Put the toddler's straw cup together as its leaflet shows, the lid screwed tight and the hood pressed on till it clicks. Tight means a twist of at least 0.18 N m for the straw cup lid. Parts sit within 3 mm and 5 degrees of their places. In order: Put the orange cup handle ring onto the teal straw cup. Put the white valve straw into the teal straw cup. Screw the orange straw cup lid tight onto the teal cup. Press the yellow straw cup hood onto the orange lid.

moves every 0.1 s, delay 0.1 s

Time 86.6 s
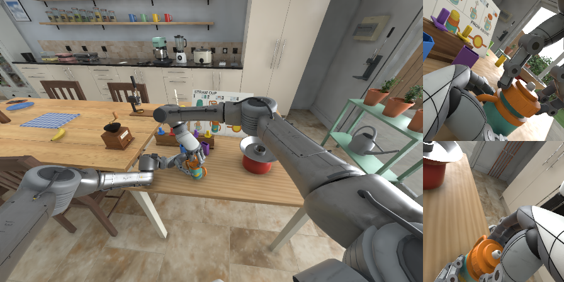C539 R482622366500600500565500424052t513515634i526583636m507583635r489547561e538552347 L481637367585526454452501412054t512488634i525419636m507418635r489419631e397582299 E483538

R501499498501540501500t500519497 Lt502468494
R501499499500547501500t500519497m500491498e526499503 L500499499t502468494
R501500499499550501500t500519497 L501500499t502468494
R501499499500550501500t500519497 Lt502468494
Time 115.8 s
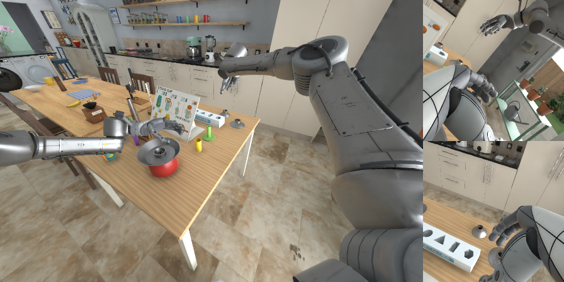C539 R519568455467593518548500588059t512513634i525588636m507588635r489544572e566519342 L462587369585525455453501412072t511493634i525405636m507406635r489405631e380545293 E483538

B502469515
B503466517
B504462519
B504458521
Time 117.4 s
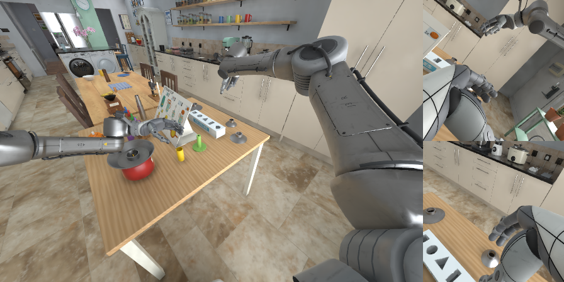C539 R519568455467593518548500588059t512513634i525588636m507588635r489544572e565519342 L461587370585526455453501412072t511493634i525405636m507406635r489405631e380545293 E483538

B508428536
B508427536
B507427536
B507426537
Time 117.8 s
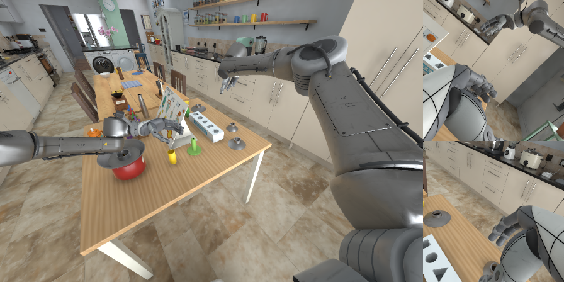C539 R519568455467593518548500588059t512513634i525588636m507588635r489544572e565519342 L461587369585525455453501412072t511493634i525405636m507406635r489405631e380545293 E483538

B508426537
B508427537
B508427537
B507427537
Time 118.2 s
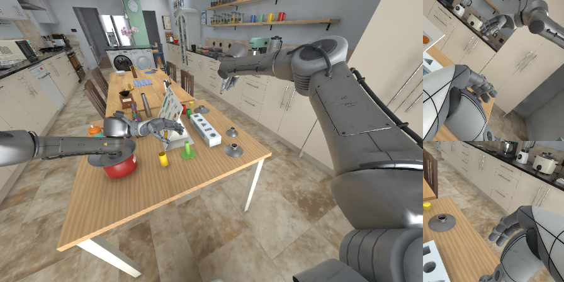C539 R519568455467593518548500588059t512513634i525588636m507588635r489544572e565519342 L461587370585525455453501412072t511493634i525405636m507406635r489405631e380546293 E483538

B507428536
B507430535
B507431534
B507433534
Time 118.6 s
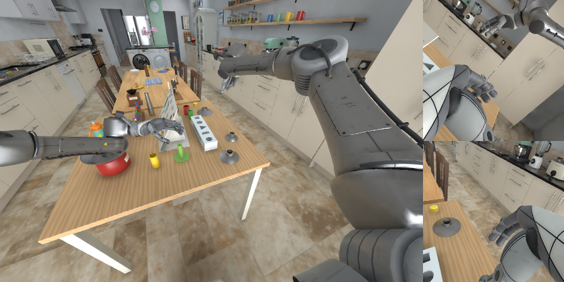C539 R519568455467593518548500588059t512513634i525588636m507588635r489544572e565519342 L461587370585526455453501412072t511493634i525405636m507406635r489405631e380545293 E483538

B507435533
B506436532
B506439531
B506442529
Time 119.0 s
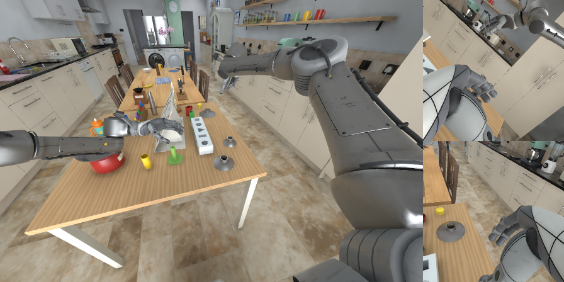C539 R519568455467593518548500588059t512513634i525588636m507588635r489544572e565519342 L461587369585526455453501412072t511493634i525405636m507406635r489405631e380545293 E483538

B505444527
B505447527
B505450526
B504453523
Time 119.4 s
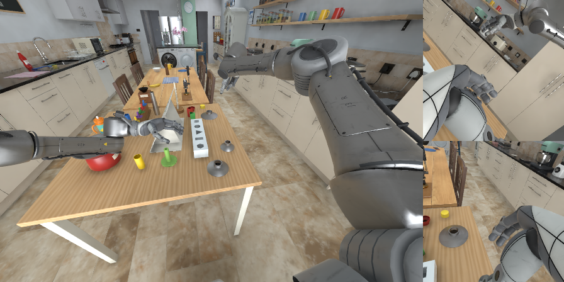C539 R519568455467593518548500588059t512513634i525588636m507588635r489544572e565519342 L461587369585526455453501412072t511493634i525405636m507406635r489405631e380545293 E483538

B504456521
B504460520
B503464518
B502468516
